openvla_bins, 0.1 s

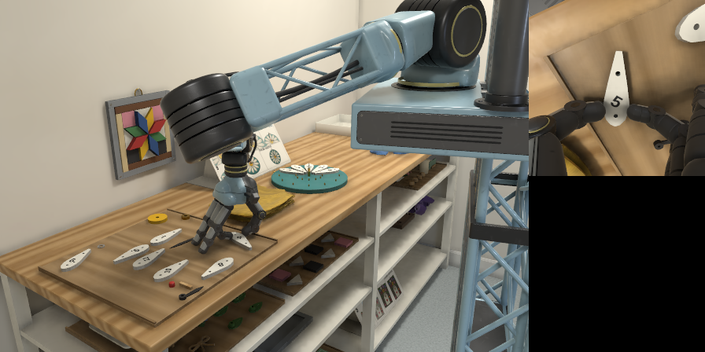R -74 163 1291, 0 95 30, -86 15 -48, 27, tips 0 -27 158, 30 111 168, 0 23 160, -30 106 171. Base. Camera 583, -3 -95 -32

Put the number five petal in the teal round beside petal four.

128 123 127 128 128 128 21 128 128 128 128 128 128 128 129 128 128 127 129 128 128 128
